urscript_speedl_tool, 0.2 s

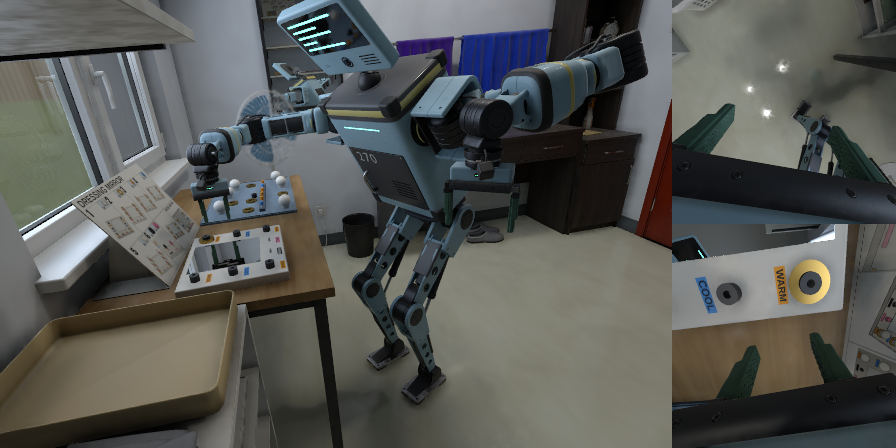R -430 391 1073, 0 100 1, -95 0 -32, 60. L 271 302 669, 1 100 0, -86 1 52, 110. Base. Camera 474, -3 39 92, 100 9 0

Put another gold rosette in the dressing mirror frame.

speedl(in_tool([-0.190, -0.143, -0.010, 0.00, 0.00, 0.64]), a=5) # right
rq_move(117) # right
speedl(in_tool([0.000, 0.000, 0.000, 0.00, 0.00, 0.00]), a=5) # left
rq_move(0) # left
set_base([0.000, 0.000, 0.00])
